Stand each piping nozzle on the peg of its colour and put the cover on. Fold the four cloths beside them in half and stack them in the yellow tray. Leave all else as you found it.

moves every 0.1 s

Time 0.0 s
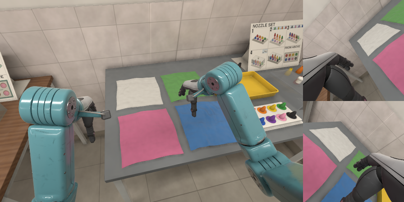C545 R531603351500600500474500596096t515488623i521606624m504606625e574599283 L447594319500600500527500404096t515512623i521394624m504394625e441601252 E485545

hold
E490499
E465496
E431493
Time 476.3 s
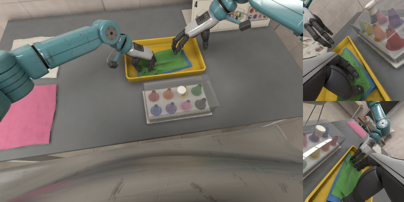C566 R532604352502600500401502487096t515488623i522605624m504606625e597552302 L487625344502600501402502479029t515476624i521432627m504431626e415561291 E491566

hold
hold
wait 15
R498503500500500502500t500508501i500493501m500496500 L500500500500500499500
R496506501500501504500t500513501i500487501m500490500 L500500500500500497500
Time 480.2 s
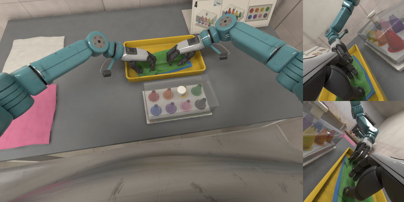C566 R521625352466594496407466489027t515526625i521568625m504568625e588569299 L489625344529596506407530480033t515478625i521429626m504429625e410571284 E491566

hold
hold
L500501500
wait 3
Lt500500499
L500502500
L500503500
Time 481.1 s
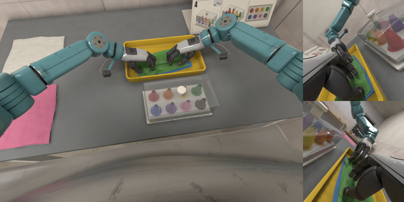C566 R521625353466594496407466489027t515526625i521568625m504568625e588569299 L489626344529596506407530480033t515477624i521429626m504429625e410571284 E491566

hold
L500502500
L501503500t500501501
hold
L500503499
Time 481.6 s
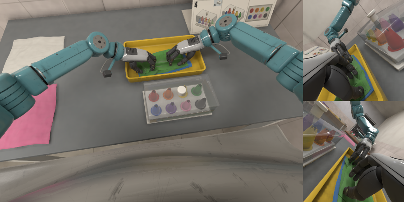C566 R521625353466594496407466489027t515526625i521568625m504568625e588569299 L489626344529596506407529480032t515476624i521429626m504429625e411571284 E491566

hold
Lt500503501
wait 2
Lt500504501
R500501500
Lt500505501
R500501500 L500504500
R500501500
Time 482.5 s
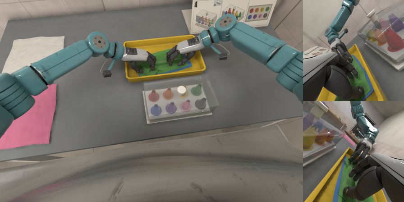C566 R521625352466594496407466489027t515526625i521568625m504568625e588569299 L489626344529596506407529480032t515476624i521429626m504429625e411571284 E491566

R500502501 Lt500505501
L500503499
Lt500506501
R500501500
R502501500
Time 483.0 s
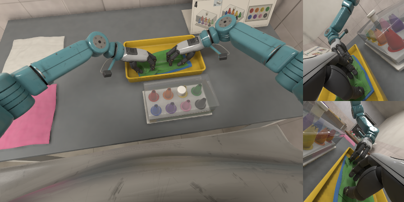C566 R521625353466594496407466489027t515526624i521568625m504568625e588569299 L489625344529596506407529480033t515477625i521429626m504429625e411571284 E491566

R503501501 L499504500
R504501501
R505501501 Lt500506500
R505501502
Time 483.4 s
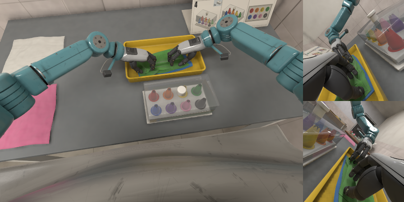C566 R523626353466594496407466489026t515527624i521568625m504568625e588569299 L489625344529596506407530480033t515477625i521429626m504429625e411571284 E491566

R505501502
R504501501t500497500
R503501501
hold
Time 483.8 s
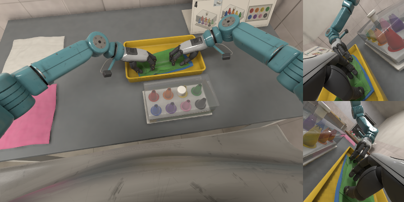C566 R524626353466594496407466489025t515528624i521568625m504568625e588569299 L489626344529596506407530480033t515477624i521429626m504429625e411571284 E491566

Rt500496501
hold
Rt500496501
Rt500496501 Lt499507501
hold
Rt500495501
R501501500
R502501500
R503501501
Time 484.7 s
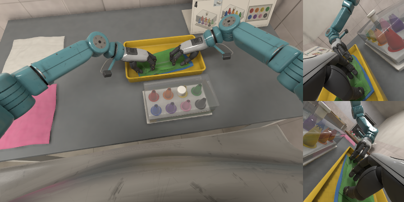C566 R525626353466594496407466489026t515526624i521568625m504568625e588569299 L489626344529596506407530480033t515477624i521429626m504429625e411571284 E491566

R504501501
R505501501
R505501501
R505501501t499495500
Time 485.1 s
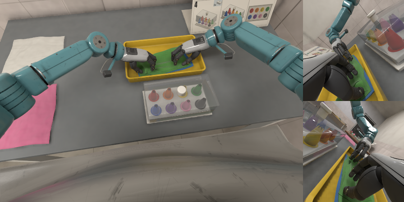C566 R526626354466594496407466489026t515526624i521568625m504568625e589569299 L489626344529596506407530480033t515477624i521429626m504429625e411571284 E491566

R504501501
R504501501
R503501501
Lt500507502
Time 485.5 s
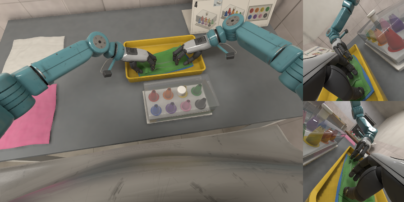C566 R528626354466594496407466489027t515525624i521568625m504568625e589569299 L489625344529596506407530480033t515477624i521429626m504429625e411571284 E491566

hold
Rt500496501
hold
Lt500507500
Rt500496501
R501501501
R502501501
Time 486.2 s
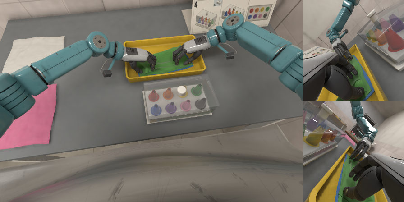C566 R528626354466594496407466489027t515526624i521568625m504568625e589569299 L489625344529596506407530480033t515477625i521429626m504429625e411571284 E491566

R504501501
R505501501
R505501502
R505501502
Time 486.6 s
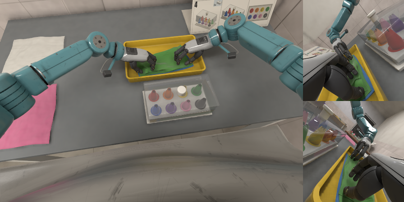C566 R529626354466594496407466489026t515526624i521568625m504568625e589568299 L489625344529596506407530480033t515477625i521429626m504429625e411571284 E491566

R504501501
R504501501
R503501501
Rt499494501 Lt500507500
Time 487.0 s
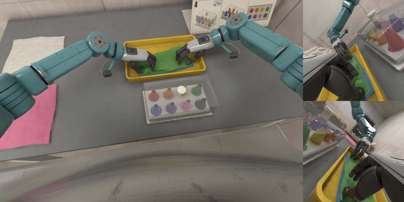C566 R531626355466594496407466489026t516527624i521568625m504568625e590568299 L489625344529595506407530480033t515477625i521429626m504429625e411571284 E491566

hold
hold
hold
R500494500500500499500t499490501i500504500m500504500 L499496499499500501500t500508501
R500486500500500498500t499489501 L499487499
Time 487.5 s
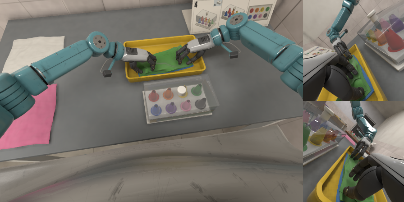C566 R531625354467594496406467489030t515523625i521568625m504568625e590568299 L489625344528596506406529480036t515480624i521429626m504429625e411570284 E491566

R498478500500500498500 L497476500499500502500
R496473498500500497500t500502499 L493469499499501504500t500497500
R492473495501499493500t501505499 L487469497499501507500t500494500
R490475494501499490500 L482473495498502509500
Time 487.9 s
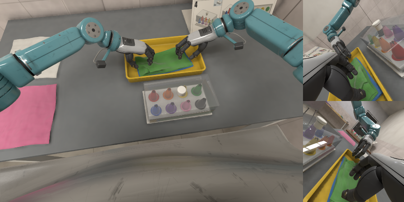C566 R530614354473596497404473488037t515519625i521571625m504571625e595563299 L486614343522597505405523480038t515482625i521429626m504429625e405563286 E491566

R487476493501500489500 L478476495498503510500e485473505
R485477492501500489500 L477477495498503510500t500498500
R482479490501499490500t500501500 L474481494498502509500
R480482490501499491500e495485510 L471487493498502507500
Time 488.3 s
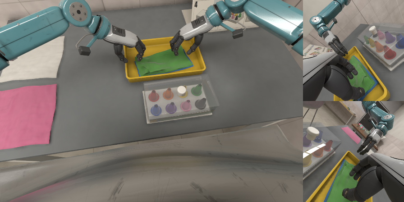C566 R524605350489599499401489487035t515521624i521571625m504571625e596557301 L475604341508600501402508483034t515478625i521429626m504429625e399553287 E491566

R479487490501499493500 L472491494499502505500
R480491491501499494500 L476493495499502505500
R484494493500499496500 L482495496499501504500
R489496495500500497500 L487497498499501503500
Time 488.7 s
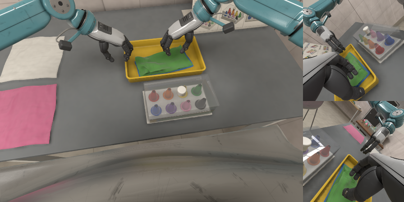C566 R517601347498600500401498486035t515522624i521571625m504572625e592553305 L465601339502600500401502485034t515478625i521429626m504429625e393550284 E491566

R494498498 L493498499
hold
R500500500
hold
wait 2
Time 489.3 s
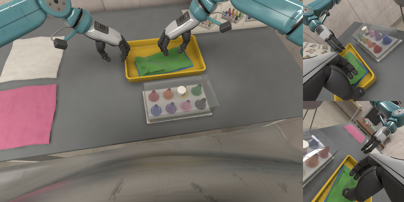C566 R515600346500600500401500486035t515522624i521571625m504572625e592553306 L463600338500600499401500486034t515478625i521429626m504429625e392549284 E491566

B500505500
B500514500
B500524500
B500533500
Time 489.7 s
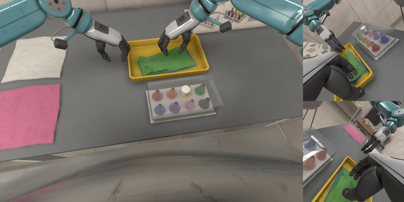C566 R515600346499600500401499486035t515522624i521571625m504572625e589553305 L462600338500600499401500486034t515478625i521429626m504429625e390549284 E491566

B500541500
B500549500
B501555500
B501559500
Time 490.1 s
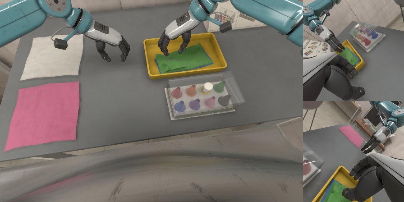C566 R515600346500600500401500486035t515522624i521571625m504572625e591553306 L463600338500600499401500486034t515478625i521429626m504429625e392549284 E491566

B500563499
B500565499
B500566500
B500566500
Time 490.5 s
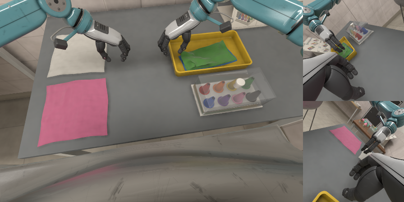C566 R515600346500600500401500486035t515522624i521571625m504572625e588553305 L463600338500600499401500486034t515478625i521429626m504429625e389549284 E491566

B501564500
B501560500
B500555500
B500549500
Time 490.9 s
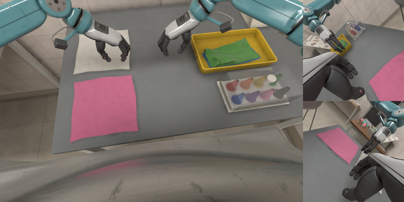C566 R515600346500600500401500486035t515522624i521571625m504572625e592553305 L463601338500600499401500486034t515478625i521429626m504429625e393549284 E491566

B500542500
B500534499
B500525499
B500516500
